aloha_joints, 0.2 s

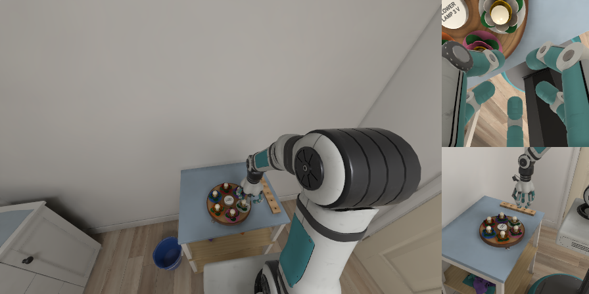R joints 4 7 134 0 40 167, 428 -23 191, 0 0 -100, -99 -16 0, 46, tips 0 -31 147, 29 -9 146, 18 25 146, -18 25 146, -30 -10 146. Torso joints 676. Base. Camera 26 176 873, 77 -10 -63, -13 -99 0
[0.066, 0.118, 2.331, 0.003, 0.692, 2.910, 0.29, 0.000, -0.031, 0.147, 0.029, -0.009, 0.146, 0.018, 0.025, 0.146, -0.018, 0.025, 0.146, -0.030, -0.010, 0.146, 0.676, 0.000, 0.000, 0.000]

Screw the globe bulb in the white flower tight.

done
